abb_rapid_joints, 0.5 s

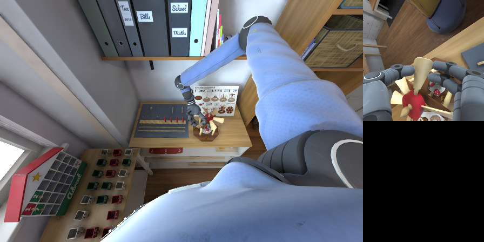R joints 95 36 -135 97 -75 23 113, 566 -374 201, -57 -15 -81, 69 46 -57, 32, tips 0 -30 160, 15 28 161, -15 21 161. Torso joints 928. Base. Head -23 53. Camera 126 -36 975, 55 -23 -80, -39 -92 0
MoveAbsJ [95.2,35.9,-135.3,96.9,-75.1,23.3,113.2], vmax, fine, tool0;
g_MoveTo 32.2;
Set_thumb [0.0,-30.2,159.5];
Set_index [15.2,28.0,160.6];
Set_middle [-15.2,21.2,160.5];
Set_torso [928.0];
Set_base [0.0,0.0,0.0];
Set_head [-23.1,53.1];

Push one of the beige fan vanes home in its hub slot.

MoveAbsJ [95.2,36.1,-135.5,96.5,-75.2,23.3,112.7], vmax, fine, tool0;
g_MoveTo 17.8;
Set_thumb [0.0,-19.1,154.4];
Set_index [15.2,17.1,155.8];
Set_middle [-15.2,13.3,157.3];
Set_head [-23.0,53.0];
